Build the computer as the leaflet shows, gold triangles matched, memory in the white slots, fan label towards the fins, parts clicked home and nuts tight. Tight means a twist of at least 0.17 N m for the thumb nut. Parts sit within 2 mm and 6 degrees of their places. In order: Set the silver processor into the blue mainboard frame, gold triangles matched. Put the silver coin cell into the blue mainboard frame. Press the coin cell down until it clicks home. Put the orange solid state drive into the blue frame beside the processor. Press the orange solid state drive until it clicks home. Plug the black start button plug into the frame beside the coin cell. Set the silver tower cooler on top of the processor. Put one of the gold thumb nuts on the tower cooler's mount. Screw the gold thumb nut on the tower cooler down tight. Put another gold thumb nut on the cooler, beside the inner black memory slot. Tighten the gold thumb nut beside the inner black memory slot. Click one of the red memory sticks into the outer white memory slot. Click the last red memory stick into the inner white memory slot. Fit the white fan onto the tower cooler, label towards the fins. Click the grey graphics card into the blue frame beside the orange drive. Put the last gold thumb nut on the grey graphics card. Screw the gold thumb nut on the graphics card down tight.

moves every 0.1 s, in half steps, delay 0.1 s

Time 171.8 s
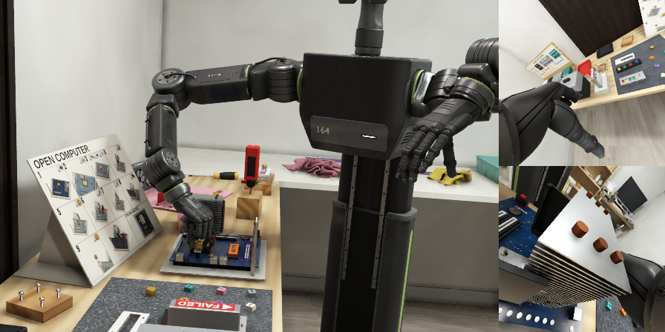C512 R473615566500600500595499470001t500530605i526549604m505537562r492534555l482534550e446531632 L567543459500600500590500545081t513510603i518411604m503410605r489410602l476412586e656504501

Rt513509500i494490497
Rt513509499i494490496
Rt513510497i493490495
Rt513511496
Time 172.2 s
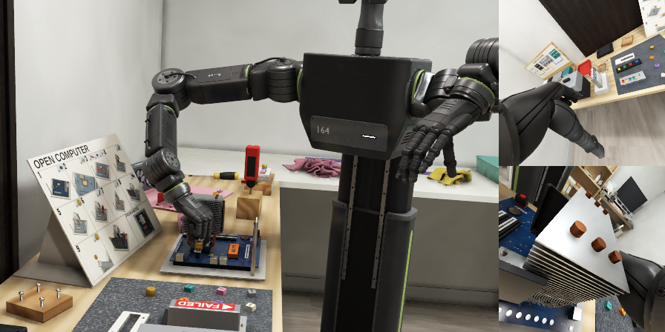C512 R473615566500600500595499470002t503529605i523549605m505537562r492534555l482534550e445531632 L567543459500600500590500545081t513510603i518411604m503410605r489410602l476412586e656504501

Rt513513495i494488494
Ri495488495
Rt512515495i495487495
hold
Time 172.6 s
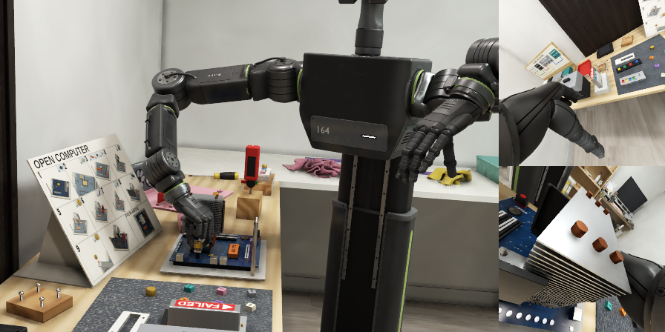C512 R473615566500600500595499470006t508525605i517552605m505537562r492534555l482534550e445531632 L567543459500600500590500545081t513510603i518411604m503410605r489410602l476412586e656504501

Rt509517494
Rt503498499i499503500
Rt501495500i499506500
Ri501506500
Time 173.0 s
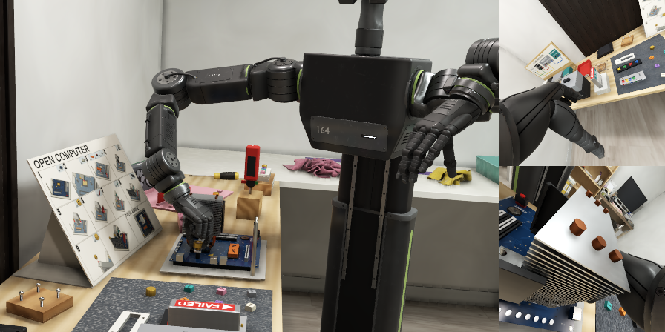C512 R473615566500600500595499470010t513523605i513555605m505537562r492534555l482534550e445531632 L567543459500600500590500545081t513510603i518411604m503410605r489410602l476412586e656504501

Rt494498500i505503500
Rt489502500i511498500
Rt485506500i513494500
Rt490508500i510492500
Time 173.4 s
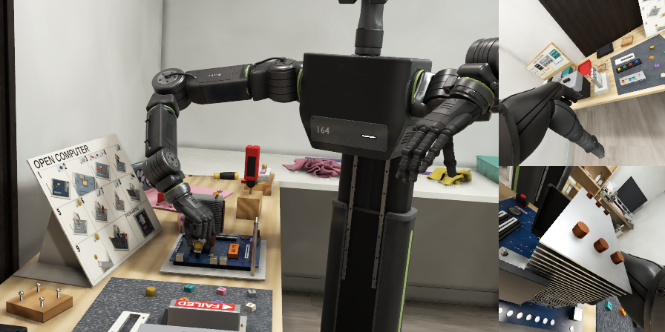C512 R473615567500600500595499470014t505521605i520558606m505537562r492534555l482534550e446531632 L567543460500600500590500545081t513510603i518411604m503410605r489410602l476412586e656504501

Rt498510500i502491499
Rt508514499i495487497
Rt513516498i492485495
Rt514509499i494490496
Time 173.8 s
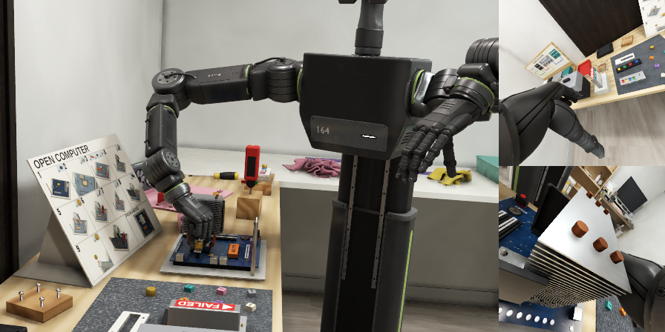C512 R473615566500600500595499470000t500530605i525548605m505537562r492534555l482534550e446531632 L567543459500600500590500545081t513510603i518411604m503410605r489410602l476412586e656504501

Ri494490496
Rt513509498i493490495
Rt513511497
Rt513512496i494489495
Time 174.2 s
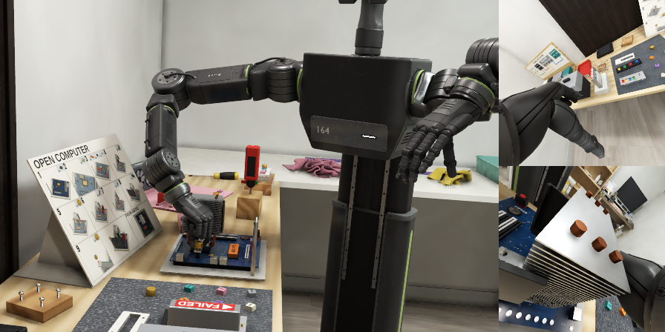C512 R473615566500600500595499470003t504528605i522550605m505537562r492534555l482534550e445531632 L567543459500600500590500545081t513510603i518411604m503410605r489410602l476412586e656504501

Rt513514495i495488495
hold
Rt511516494
Ri498485495
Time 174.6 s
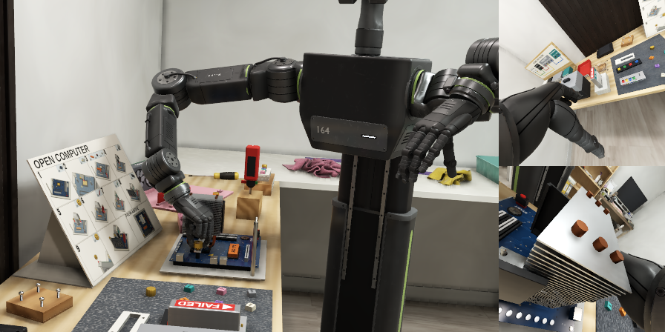C512 R473615566500600500595499470007t509525605i516553605m505537562r492534555l482534550e445531632 L567543459500600500590500545081t513510603i518411604m503410605r489410602l476412586e656504501

Rt504499500i497502500
Rt503496500i497505500
Rt501495500i500506500
Rt497497500i503504500
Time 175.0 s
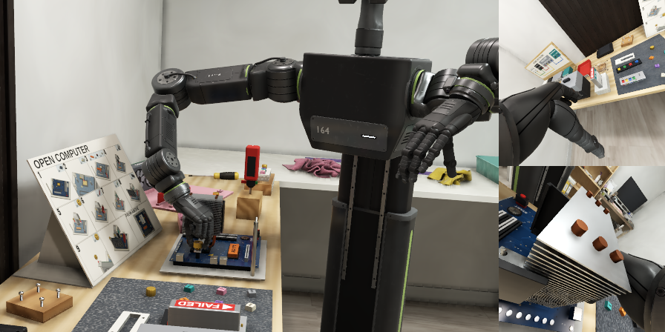C512 R473615566500600500595499470012t513522605i512556606m505537562r492534555l482534550e446531632 L567543459500600500590500545081t513510603i518411604m503410605r489410602l476412586e656504501

Rt491500500i509500500
Rt486505500i513495500
Rt487508499i512493500
Rt495509499i506492499
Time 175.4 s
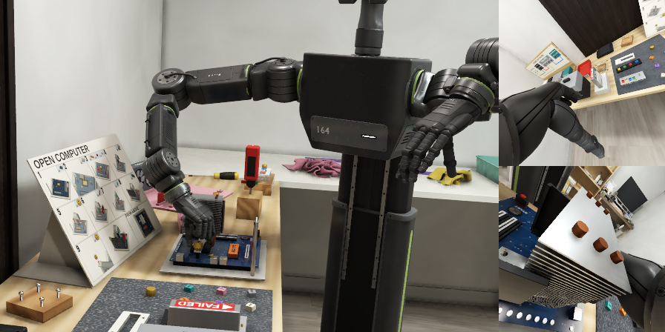C512 R473615566500600500595499470012t502522605i523556606m505537562r492534555l482534550e446531632 L567543459500600500590500545081t513510603i518411604m503410605r489410602l476412586e656504501

Rt505512499i498489498
Rt512515499i492485496
Rt514510499
Ri494490496
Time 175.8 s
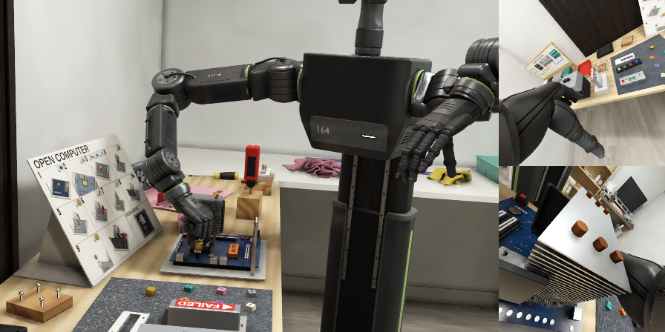C512 R473615566500600500595499470000t501530605i524548605m505537562r492534555l482534550e446531632 L567543459500600500590500545081t513510603i518411604m503410605r489410602l476412586e656504501

Rt513509498i494490495
hold
Rt513512496i494489494
hold
